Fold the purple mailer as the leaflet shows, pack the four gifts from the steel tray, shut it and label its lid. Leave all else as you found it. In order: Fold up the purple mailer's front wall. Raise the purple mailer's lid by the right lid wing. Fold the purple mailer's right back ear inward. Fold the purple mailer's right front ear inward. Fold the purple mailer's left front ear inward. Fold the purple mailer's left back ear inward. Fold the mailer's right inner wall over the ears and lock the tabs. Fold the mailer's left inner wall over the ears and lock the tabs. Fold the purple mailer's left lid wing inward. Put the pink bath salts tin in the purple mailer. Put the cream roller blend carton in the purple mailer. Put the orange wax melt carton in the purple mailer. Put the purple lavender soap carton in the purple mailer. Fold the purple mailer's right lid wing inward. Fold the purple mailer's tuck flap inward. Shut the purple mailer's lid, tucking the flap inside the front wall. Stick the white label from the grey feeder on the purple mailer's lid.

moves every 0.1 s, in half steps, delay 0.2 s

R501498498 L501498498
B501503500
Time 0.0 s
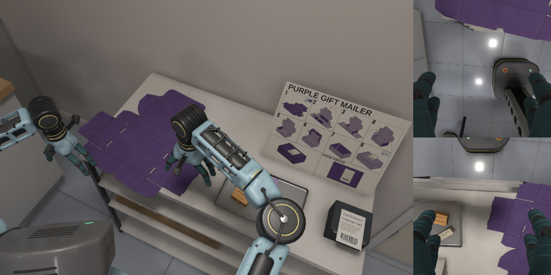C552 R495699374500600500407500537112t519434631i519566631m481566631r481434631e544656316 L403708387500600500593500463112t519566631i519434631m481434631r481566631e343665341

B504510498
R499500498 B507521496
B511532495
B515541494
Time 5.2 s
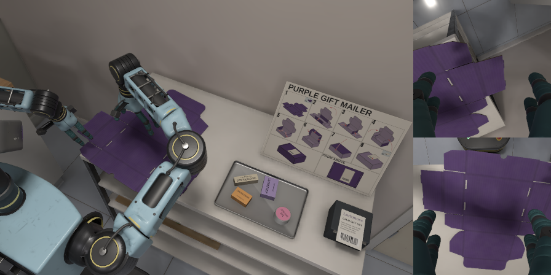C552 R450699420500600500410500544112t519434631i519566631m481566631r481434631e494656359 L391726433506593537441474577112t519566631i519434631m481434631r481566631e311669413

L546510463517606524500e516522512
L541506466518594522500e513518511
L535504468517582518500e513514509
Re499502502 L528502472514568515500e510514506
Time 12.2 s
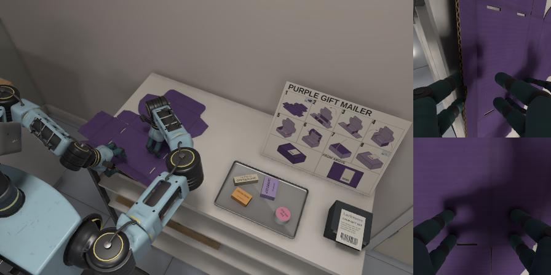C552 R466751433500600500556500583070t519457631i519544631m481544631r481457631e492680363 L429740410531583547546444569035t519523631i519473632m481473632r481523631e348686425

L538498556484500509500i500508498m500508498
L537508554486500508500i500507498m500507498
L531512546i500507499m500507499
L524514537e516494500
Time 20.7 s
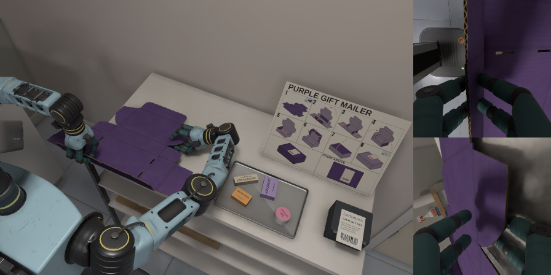C552 R480744436416548525536584459026t519480631i519522631m481522631r481478631e500697352 L409719399499600498543502590000t519500629i519487629m481487629r481500628e338672425

Rt500506500i500495500m500496500r500506500
R495500497t500506500i500495500m500496501r500506500
R495500497t500506500i500495500m500496501r500506500
R495502497t500506500i500495500m500495500r500506500
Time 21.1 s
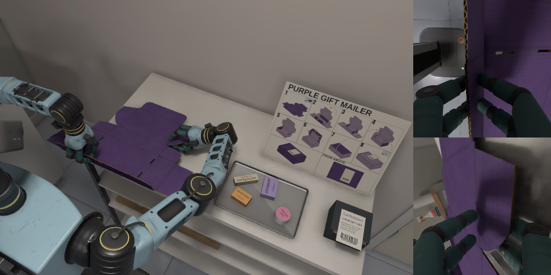C552 R479745436416548525536584459013t519488631i519516631m481518631r481485631e499697353 L409719399499600498543502590000t519500629i519487629m481487629r481500628e338672425

R496500499504500499500t500505500i500495500m500494500r500506500 L499502498
R497494497515500496500t500501500i500497500m500494500r500506500e522496482 L499510498
R497484495530500490500t500506497i500492497m500493497r500507497 L499520498504500499500
R496476493541500489500t500517491i500477488m500478489r500520488 L499528496505500497500
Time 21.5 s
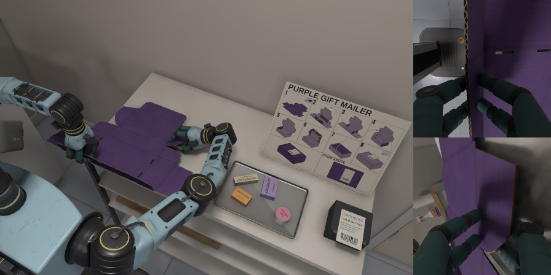C552 R478745437416548526536584460003t519493632i519512632m481513632r481492631e499698353 L409719399499600498543502590000t519500629i519487629m481487629r481500628e338672425

R498474492546500488500t500524485i500464476m500467478r500532476 L499530496507500496500
R498474492548498487500t500524483i500461470m500465474r500535472 L499532498
R497476495548498487500t500522484r500533473 L498532499506500498500
R497474495548498487500t500521486r500533474 L498532501506500498500
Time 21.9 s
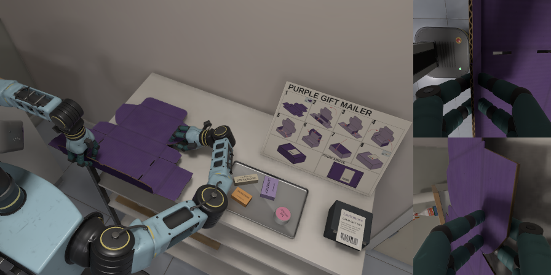C552 R478742436420547536542588479000t519498629i519511631m481509630r481496629e507697344 L409723399501600501543499590000t519500629i519487629m481488628r481500628e337674425

R497476495548500487500i500461470 L499532498507500496500
R496476493548500485500 L499530498507500496500
R496478493548498487500 L499530498507500496500
R493480488546496488500 L499528498507500496500m500531480r500473479
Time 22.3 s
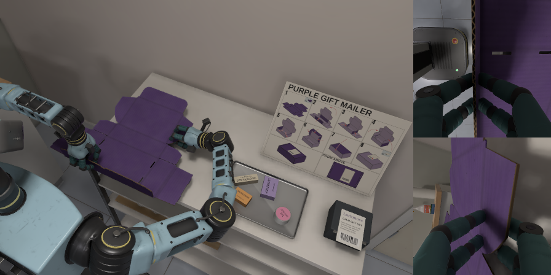C552 R478738436423542548549587504000t519498629i519511631m481509630r481496629e512699336 L409729399502600504543496590000t519500629i519488629m481488628r481500628e337677424

R491484484545492490500e506518467 L500526500507500496500
R490486478544490492500i500462471e504518470 L499526498507500496500
R487488476544490492500 L499524498507500496500
R487488475544488492500 L499524498509500495500
